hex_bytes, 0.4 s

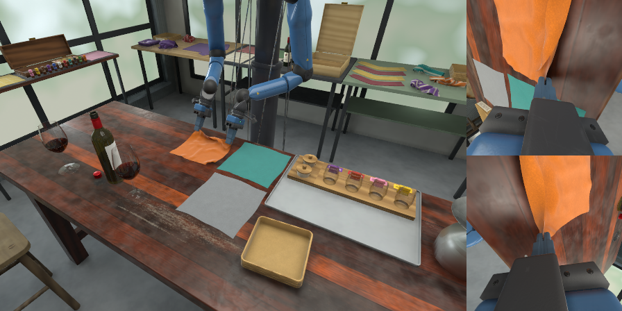R -195 685 1183, -32 85 -42, -51 -53 -68, 2. L -29 686 1060, -32 85 -42, 51 53 68, 2. Base. Camera 724, -1 59 81, 100 1 0

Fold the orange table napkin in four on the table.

7FB7CC780800800800A4D7FE83877D800800800A20800800800
